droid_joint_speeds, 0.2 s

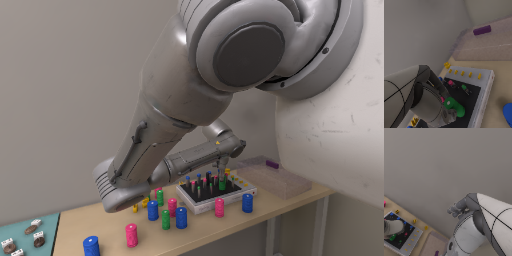R joints 91 72 -46 122 -95 99 -111, 485 -180 530, 0 0 -100, 100 0 0, 104, tips 9 -10 133, 25 112 135, 7 113 135, -11 113 131. L joints 41 24 -67 111 19 -74 50, 544 -55 104, 0 0 -100, -82 58 0, 10, tips 16 -33 134, 16 -69 135, 7 -48 68, -11 -47 60. Torso joints 826. Base. Camera -109 379 466, 88 -42 -21, -43 -90 -2

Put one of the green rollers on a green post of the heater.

[0.00, 0.00, 0.00, 0.00, 0.00, 0.00, 0.00, 0.00, 0.000, 0.000, 0.000, 0.000, 0.000, 0.000, 0.000, 0.000, 0.000, 0.000, 0.000, 0.000, 0.00, -0.01, 0.00, 0.00, 0.00, 0.00, 0.00, 1.00, -0.009, 0.000, -0.001, 0.000, 0.000, 0.000, 0.000, 0.000, 0.000, 0.000, 0.000, 0.000, 0.000, 0.000, 0.000, 0.00]
